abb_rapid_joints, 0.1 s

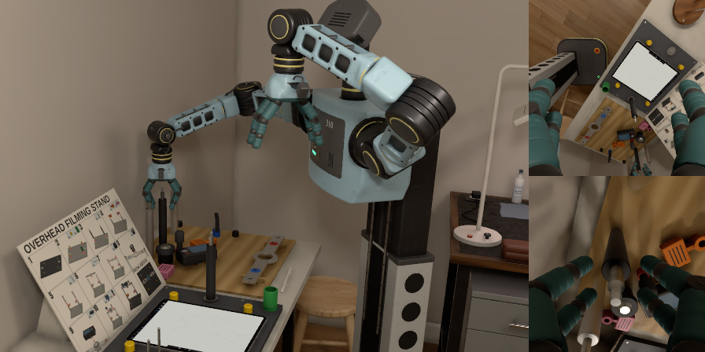R joints 83 76 -99 92 -93 74 30, 451 -440 150, 0 0 -100, -98 22 0, 43, tips 18 -30 131, 19 30 131, -19 29 131, -19 -29 131. L joints 153 61 -107 116 -46 110 59, 312 234 513, 0 0 -100, 100 0 0, 112, tips 19 66 131, 19 -66 131, -19 -66 131, -19 66 131. Torso joints 745. Base. Camera 753 1418 820, -31 -91 -29, -95 31 4
T_ROB_R: MoveAbsJ [82.8,76.0,-99.3,92.2,-92.7,73.9,29.5], vmax, fine, tool0;
T_ROB_R: g_MoveTo 43.3;
T_ROB_R: Set_thumb [18.5,-29.7,130.9];
T_ROB_R: Set_index [18.6,29.8,131.2];
T_ROB_R: Set_middle [-18.6,29.0,130.8];
T_ROB_R: Set_ring [-18.6,-29.1,131.1];
T_ROB_L: MoveAbsJ [152.7,61.1,-107.4,116.4,-45.6,110.5,59.0], vmax, fine, tool0;
T_ROB_L: g_MoveTo 111.7;
T_ROB_L: Set_thumb [18.6,66.1,131.0];
T_ROB_L: Set_index [18.6,-66.1,131.0];
T_ROB_L: Set_middle [-18.6,-66.1,131.0];
T_ROB_L: Set_ring [-18.6,66.1,131.0];
Set_torso [744.9];
Set_base [0.0,0.0,0.0];

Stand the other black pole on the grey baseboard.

T_ROB_R: MoveAbsJ [82.6,75.9,-99.3,92.1,-92.8,73.6,29.6], vmax, fine, tool0;
T_ROB_R: g_MoveTo 24.6;
T_ROB_R: Set_thumb [18.5,-17.7,130.9];
T_ROB_R: Set_index [18.6,17.8,131.2];
T_ROB_R: Set_middle [-18.6,18.0,130.8];
T_ROB_R: Set_ring [-18.6,-17.1,131.1];
Set_base [0.1,0.2,0.0];
